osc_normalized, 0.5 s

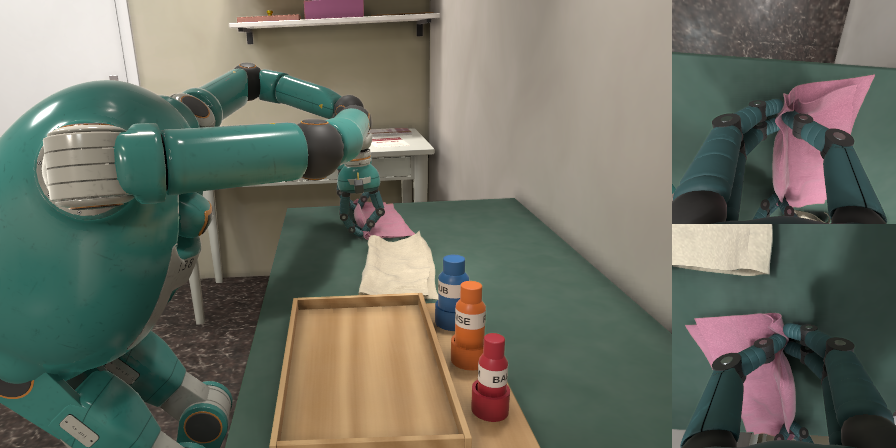R 459 213 797, 5 0 -100, -100 -3 -5, 0, tips 0 -7 143, 12 7 146, -12 7 146. L 454 406 799, 5 -1 -100, 100 2 5, 0, tips 0 6 144, 12 -9 146, -12 -8 146. Base. Camera 419 -942 1196, -1 95 -32, 100 0 -4

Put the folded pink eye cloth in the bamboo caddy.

[0.013, 0.006, 0.181, 0.000, -0.009, -0.014, 1.00, 0.000, -0.006, 0.005, 0.000, 0.000, 0.000, 0.000, 0.000, 0.000, 0.007, -0.004, 0.167, -0.001, 0.000, -0.013, 1.00, 0.000, 0.000, 0.000, 0.000, 0.000, 0.000, 0.000, 0.006, 0.004, 0.000, 0.000, 0.000]
